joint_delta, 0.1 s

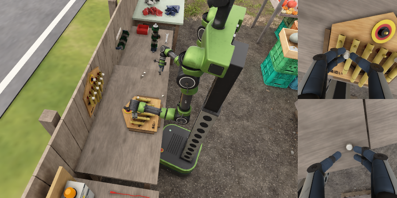R joints 34 10 73 32 -108 53, 440 -395 850, 0 0 -100, 10 -99 0, 29, tips 0 -24 146, 12 23 146, -12 23 146. L joints 11 -11 105 36 -82 107, 412 225 896, -3 4 -100, 48 -88 -5, 8, tips 0 13 144, 12 -12 146, -12 -12 146. Torso joints 773. Base. Camera -8 969 2225, 23 -57 -79, -90 -43 4

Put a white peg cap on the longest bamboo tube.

R500500501500500500500t500500500i500500500m500500500 L544515458498509464492t500489496i500510496m500508497 B500500500
